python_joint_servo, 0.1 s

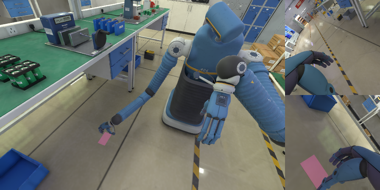R joints 29 16 16 91 -18 -80 61, 634 -637 116, -5 -1 -100, 23 -97 0, 76, tips 15 -3 142, 23 87 142, 6 87 142, -11 88 137. L joints 103 16 -51 108 42 -116 62, 776 -35 768, 0 0 -100, -100 0 0, 116, tips 15 27 139, 23 -111 142, 6 -111 142, -10 -112 137. Torso joints 21. Camera 1154 -184 1181, -72 -21 -67, -35 93 8
right.servo_j([0.510, 0.283, 0.288, 1.592, -0.317, -1.395, 1.071])
right.gripper.move(0.076)
right.move_thumb(0.015, -0.003, 0.142)
right.move_index(0.023, 0.087, 0.142)
right.move_middle(0.006, 0.087, 0.142)
right.move_ring(-0.011, 0.088, 0.137)
left.servo_j([1.806, 0.278, -0.896, 1.886, 0.740, -2.021, 1.091])
left.gripper.move(0.116)
left.move_thumb(0.015, 0.027, 0.139)
left.move_index(0.023, -0.111, 0.142)
left.move_middle(0.006, -0.111, 0.142)
left.move_ring(-0.010, -0.112, 0.137)
torso.move(0.021)

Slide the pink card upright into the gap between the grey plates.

right.servo_j([0.529, 0.262, 0.330, 1.482, -0.370, -1.340, 1.201])
right.move_thumb(0.015, -0.004, 0.142)
right.move_index(0.024, 0.087, 0.142)
left.servo_j([1.804, 0.278, -0.897, 1.886, 0.740, -2.020, 1.091])
